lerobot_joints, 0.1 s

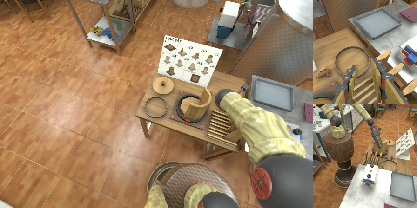R joints -18 -32 88 79 108 -31 98, 593 39 1035, 61 -32 -72, -38 -92 9, 31. Torso joints 291. Base. Camera 28 226 1762, 37 23 -90, 53 -85 0
{"j1.pos": -18.0, "j2.pos": -31.8, "j3.pos": 87.9, "j4.pos": 79.4, "j5.pos": 107.9, "j6.pos": -31.3, "j7.pos": 98.4, "grip.pos": 23, "t1.pos": 291.4, "forward.pos": 0.0, "left.pos": 0.0, "turn_left.pos": 0.0}

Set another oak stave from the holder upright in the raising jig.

{"j1.pos": -18.4, "j2.pos": -27.7, "j3.pos": 86.7, "j4.pos": 75.9, "j5.pos": 111.9, "j6.pos": -38.3, "j7.pos": 101.9, "grip.pos": 23, "t1.pos": 291.4, "forward.pos": 0.1, "left.pos": 0.0, "turn_left.pos": 0.0}
